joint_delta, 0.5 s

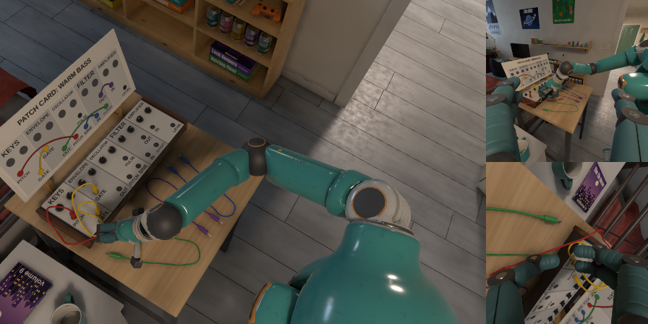R joints 61 35 -48 106 33 -91 36, 542 -81 90, 53 4 -84, 73 48 49, 18, tips 0 -18 129, 12 17 130, -12 17 131. L joints 16 37 34 132 -62 78 -120, 326 207 350, 28 -96 -7, -96 -28 -2, 126, tips 0 75 145, 12 -74 147, -12 -74 147. Torso joints 474. Base. Camera 286 175 1071, 3 -51 -86, -93 -33 15

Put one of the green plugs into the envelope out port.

R620482436317751503022501t500500500i500500500m500500500 B500500500
